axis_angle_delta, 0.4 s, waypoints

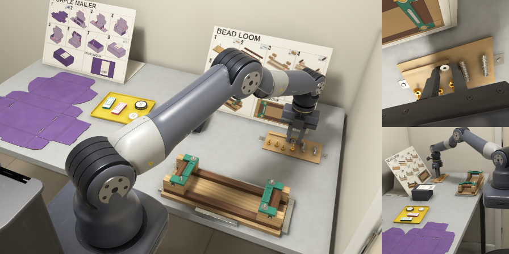R 624 -340 25, -1 0 -100, 0 -100 0, 25. Base. Camera -317 -341 789, 72 28 -64, 38 -92 2

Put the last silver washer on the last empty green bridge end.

position: -0.1 0.0 -0.5; rotation: -0.35 -0.94 -0.04 0.1; gripper: 0.0
base: 0.0 0.0 0.0
